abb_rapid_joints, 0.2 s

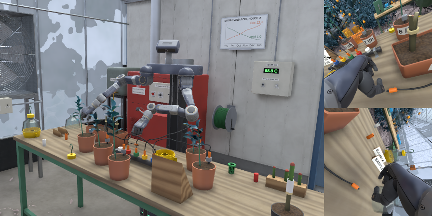R joints 85 83 -119 83 36 -29 31, 471 -564 96, 2 -44 -90, 100 -2 3, 13, tips 17 27 106, 17 67 108, 6 43 74, -10 40 66, -21 39 60. L joints 42 49 -103 104 7 -72 90, 480 62 85, 12 -21 -97, -97 -21 -7, 13, tips 17 -27 107, 17 -67 108, 6 -43 74, -10 -40 66, -21 -39 59. Torso joints 687. Base. Camera 1783 1368 624, -76 -62 -18, -64 77 3
T_ROB_R: MoveAbsJ [84.9,83.3,-118.7,83.2,36.4,-29.1,31.0], vmax, fine, tool0;
T_ROB_R: g_MoveTo 13.2;
T_ROB_R: Set_thumb [16.9,27.0,106.3];
T_ROB_R: Set_index [17.2,66.9,107.8];
T_ROB_R: Set_middle [6.0,43.4,74.4];
T_ROB_R: Set_ring [-9.9,40.5,66.1];
T_ROB_R: Set_little [-21.0,38.9,59.6];
T_ROB_L: MoveAbsJ [42.2,49.1,-103.4,104.3,7.0,-72.3,90.3], vmax, fine, tool0;
T_ROB_L: g_MoveTo 13.1;
T_ROB_L: Set_thumb [17.4,-27.1,106.6];
T_ROB_L: Set_index [17.4,-66.9,107.7];
T_ROB_L: Set_middle [6.1,-43.5,74.2];
T_ROB_L: Set_ring [-9.8,-40.2,66.2];
T_ROB_L: Set_little [-21.1,-39.0,59.4];
Set_torso [686.8];
Set_base [0.0,0.0,0.0];

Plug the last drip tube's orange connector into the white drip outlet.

T_ROB_R: MoveAbsJ [85.9,79.8,-118.2,83.9,28.8,-31.5,32.6], vmax, fine, tool0;
T_ROB_R: g_MoveTo 12.9;
T_ROB_R: Set_thumb [16.9,27.1,106.5];
T_ROB_R: Set_index [16.9,67.2,107.6];
T_ROB_R: Set_middle [6.0,43.5,74.6];
T_ROB_R: Set_ring [-9.9,40.6,66.2];
T_ROB_R: Set_little [-20.7,38.8,59.6];
T_ROB_L: MoveAbsJ [33.6,51.0,-102.4,101.7,8.7,-80.5,88.6], vmax, fine, tool0;
T_ROB_L: g_MoveTo 13.4;
T_ROB_L: Set_thumb [17.0,-26.5,106.5];
T_ROB_L: Set_index [17.6,-66.9,107.7];
T_ROB_L: Set_middle [5.8,-43.4,74.1];
T_ROB_L: Set_little [-21.6,-38.8,59.5];
